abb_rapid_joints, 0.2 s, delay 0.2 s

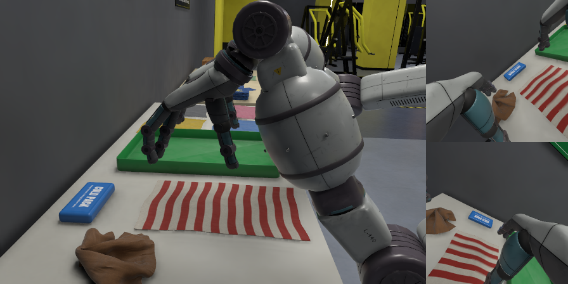R joints 94 24 -52 96 39 -97 49, 835 -39 232, 0 0 -100, 100 0 0, 119, tips 21 -14 152, 30 130 154, 6 130 155. L joints 71 3 0 107 3 -114 0, 789 211 231, 0 0 -100, -100 0 0, 119, tips 22 14 152, 30 -130 154, 6 -130 154. Torso joints 453. Base. Camera 601 803 465, 23 -92 -32, -97 -25 2
T_ROB_R: MoveAbsJ [93.9,24.0,-51.6,95.7,38.8,-97.3,49.4], vmax, fine, tool0;
T_ROB_R: g_MoveTo 119.0;
T_ROB_R: Set_thumb [21.3,-13.5,151.9];
T_ROB_R: Set_index [30.0,129.5,153.6];
T_ROB_R: Set_middle [5.7,130.2,154.5];
T_ROB_L: MoveAbsJ [70.7,2.6,0.4,106.6,2.9,-114.5,0.4], vmax, fine, tool0;
T_ROB_L: g_MoveTo 119.0;
T_ROB_L: Set_thumb [21.5,13.5,151.9];
T_ROB_L: Set_index [29.9,-129.6,153.6];
T_ROB_L: Set_middle [5.8,-130.2,154.5];
Set_torso [453.3];
Set_base [0.0,0.0,0.0];

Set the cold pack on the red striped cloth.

T_ROB_R: MoveAbsJ [93.9,24.0,-51.6,95.8,38.8,-97.3,49.4], vmax, fine, tool0;
Set_base [20.2,-56.5,3.6];
